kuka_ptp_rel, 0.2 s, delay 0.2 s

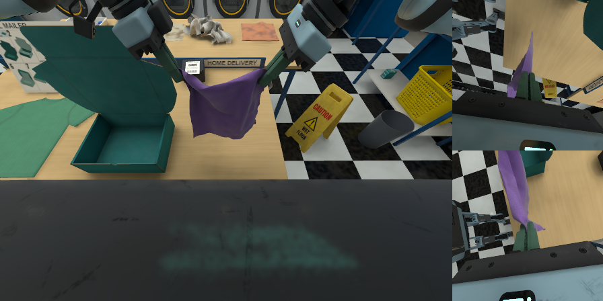R joints 127 43 -93 107 -60 68 -26, 444 -89 342, 1 50 -86, 100 -3 0, 2. L joints 127 39 -90 103 -64 81 -22, 451 110 349, -1 -34 -94, 100 6 -3, 2. Torso joints 476. Base. Head 0 60. Camera 132 0 560, 50 0 -87, 0 -100 0

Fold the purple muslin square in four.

R: GRIP(5.2)
L: GRIP(0.0)
